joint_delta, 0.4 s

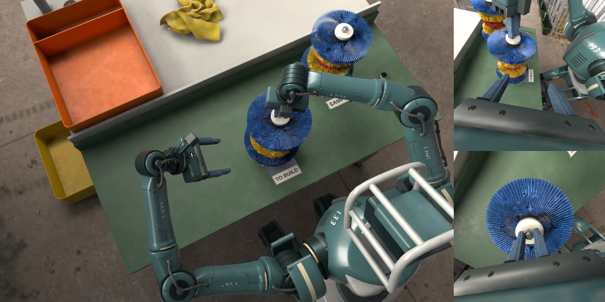R joints 135 -3 -115 62 -39 92 88, 456 42 297, 0 1 -100, -55 -84 -1, 18. L joints 132 66 -109 85 -22 94 -67, 406 267 341, -12 -81 -58, -99 14 0, 79. Torso joints 247. Base. Camera 152 371 1279, 26 -13 -96, -44 -90 0

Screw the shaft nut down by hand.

R499501502500499501493516 B500500500
